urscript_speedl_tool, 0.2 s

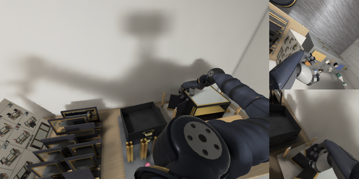R 313 485 583, 1 100 0, -66 0 75, 17, tips 15 30 124, 24 63 125, 6 63 125, -10 40 66, -21 39 60. L -625 272 52, -99 14 8, -14 -99 1, 36, tips 15 -21 124, 24 -73 125, 7 -72 125, -10 -40 66, -21 -39 59. Base. Head -60 36. Camera 687, 0 59 81, 100 0 0

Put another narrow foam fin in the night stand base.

speedl(in_tool([0.038, 0.008, -0.045, 0.00, 0.00, -0.28]), a=5) # right
rq_move(209) # right
set_thumb([0.000, 0.000, 0.000]) # right
set_index([0.000, 0.000, 0.000]) # right
set_middle([0.000, 0.000, 0.000]) # right
set_ring([0.000, 0.000, 0.000]) # right
set_little([0.000, 0.000, 0.000]) # right
speedl(in_tool([0.000, 0.000, 0.000, 0.00, 0.00, 0.00]), a=5) # left
rq_move(159) # left
set_thumb([0.000, 0.000, 0.000]) # left
set_index([0.000, 0.000, 0.000]) # left
set_middle([0.000, 0.000, 0.000]) # left
set_ring([0.000, 0.000, 0.000]) # left
set_little([0.000, 0.000, 0.000]) # left
set_base([0.000, 0.000, 0.00])
set_head([0.00, 0.00])
